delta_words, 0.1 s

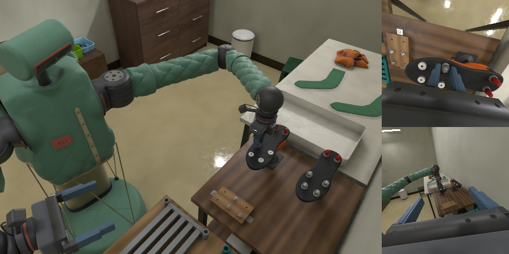R -192 521 295, 85 7 52, 52 -9 -85, 110. L 263 756 696, 0 100 0, 68 0 73, 24. Camera 928, 0 70 72, 100 -1 0

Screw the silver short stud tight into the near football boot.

R right 0 tipaway 0 L left 1 ccw 23 open 6
